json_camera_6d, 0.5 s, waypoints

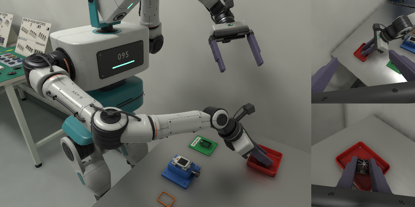R 367 181 731, 75 54 37, 5 52 -85, 31. L 299 -135 761, 20 93 -31, -98 18 -11, 128. Base. Camera 556, 1 -85 -52
{"right": {"position": [0.367, 0.181, 0.731], "rotation": [0.656, -0.661, -0.364, 0.049, 0.519, -0.853], "gripper": 0.031}, "left": {"position": [0.299, -0.135, 0.761], "rotation": [0.042, -0.328, -0.944, -0.978, 0.177, -0.106], "gripper": 0.128}, "base": [0.000, 0.000, 0.000]}

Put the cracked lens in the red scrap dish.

{"right": {"position": [0.367, 0.183, 0.732], "rotation": [0.656, -0.661, -0.364, 0.049, 0.519, -0.853], "gripper": 0.046}, "left": {"position": [0.299, -0.135, 0.761], "rotation": [0.042, -0.328, -0.944, -0.978, 0.177, -0.105], "gripper": 0.128}, "base": [0.000, 0.000, 0.000]}
